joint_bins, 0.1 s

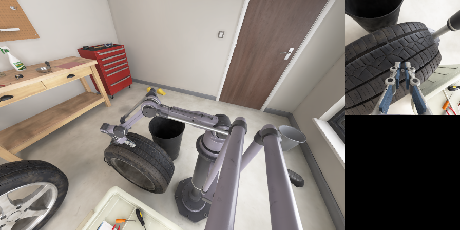R joints -14 78 134 -15 112 -52, 520 74 689, -30 -32 -90, -88 47 13, 9. Camera 37 403 1396, 33 -69 -64, -90 -43 0

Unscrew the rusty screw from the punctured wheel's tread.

129 128 127 128 128 127 23
